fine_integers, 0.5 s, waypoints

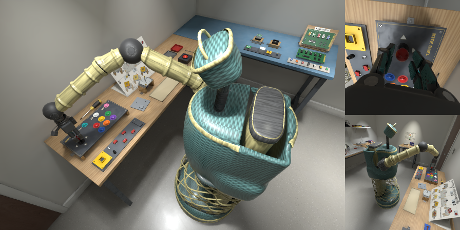R 798 245 120, 0 0 -100, 93 -38 -1, 47. Base. Camera 28 513 980, 27 -55 -79, -93 -37 -5
79819,24502,12040,-26013,-17519,27,4678,0,0,0

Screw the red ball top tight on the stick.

76291,25301,20740,-26033,-17544,45,8022,1,5,0
